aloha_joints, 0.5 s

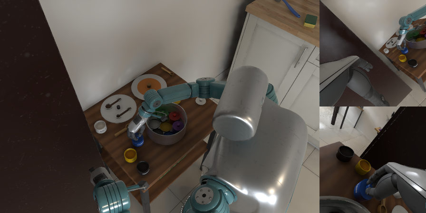R joints 69 17 -63 90 61 -66 -7, 533 27 54, 1 1 -100, 38 92 1, 6, tips 16 35 124, 24 56 125, 7 56 125. L joints 73 96 -21 126 107 -84 17, 386 360 338, 0 0 -100, -94 34 0, 96, tips 15 12 123, 21 -106 124, 4 -106 125. Torso joints 206. Base. Camera 103 508 1116, 32 -52 -79, -85 -53 0
[1.270, 1.671, -0.359, 2.203, 1.859, -1.461, 0.302, 1.00, 0.015, 0.012, 0.123, 0.021, -0.106, 0.124, 0.004, -0.106, 0.125, 1.203, 0.300, -1.102, 1.569, 1.065, -1.147, -0.120, 0.06, 0.016, 0.035, 0.124, 0.024, 0.056, 0.125, 0.007, 0.056, 0.125, 0.206, 0.000, 0.000, 0.000]

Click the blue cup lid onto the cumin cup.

[1.270, 1.664, -0.354, 2.199, 1.856, -1.469, 0.303, 1.00, 0.015, 0.012, 0.123, 0.021, -0.106, 0.124, 0.004, -0.106, 0.125, 1.208, 0.302, -1.120, 1.561, 1.070, -1.134, -0.118, 0.00, 0.017, 0.050, 0.119, 0.023, 0.049, 0.123, 0.006, 0.049, 0.122, 0.205, 0.000, 0.000, 0.000]
